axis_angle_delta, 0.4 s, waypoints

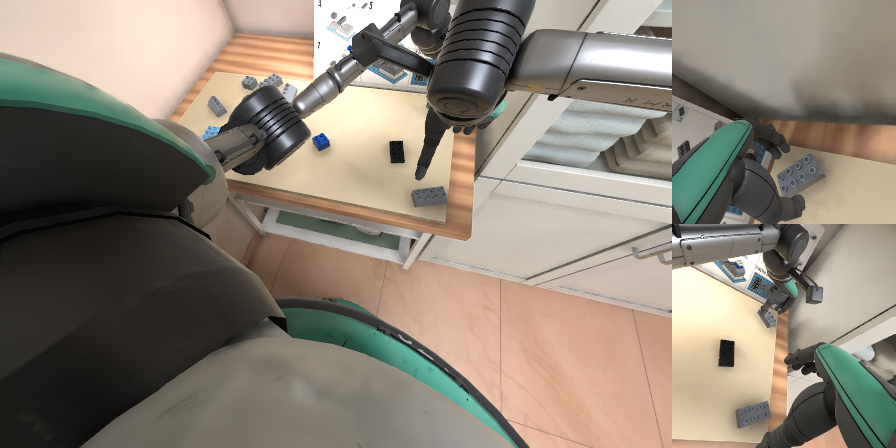R 423 83 159, 0 0 -100, 100 0 0, 96, tips 15 -12 123, 21 106 124, 4 106 125, -13 107 122, -28 104 102. L 684 151 55, 0 0 -100, -88 48 1, 54, tips 15 -12 124, 23 -81 125, 7 -81 125, -10 -40 66, -22 -39 59. Base. Camera 112 39 465, 32 30 -90, 56 -82 -8

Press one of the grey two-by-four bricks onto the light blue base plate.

right position: 0.0 0.0 0.0
left position: 0.1 -0.1 -0.6; rotation: -0.53 -0.53 0.66 0.7; gripper: 4.5; thumb: 0.0 -0.6 0.0; index: 0.0 0.5 0.0; middle: 0.0 0.5 0.0; ring: 0.0 0.0 -0.1; little: 0.0 0.0 0.0
